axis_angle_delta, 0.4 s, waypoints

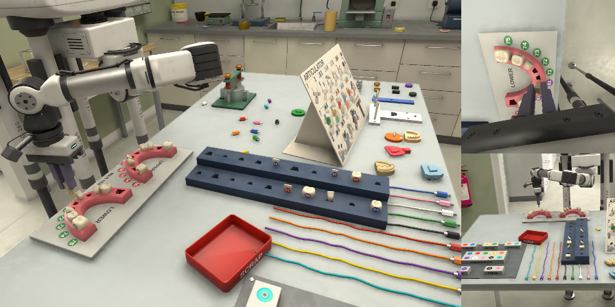R 296 -350 102, 1 0 -100, -98 -20 -1, 13. Base. Camera 904 -759 531, -34 79 -52, 93 37 -5

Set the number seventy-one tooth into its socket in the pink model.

position: 0.0 0.1 -2.6; rotation: 0.78 0.08 0.63 0.1; gripper: 0.0
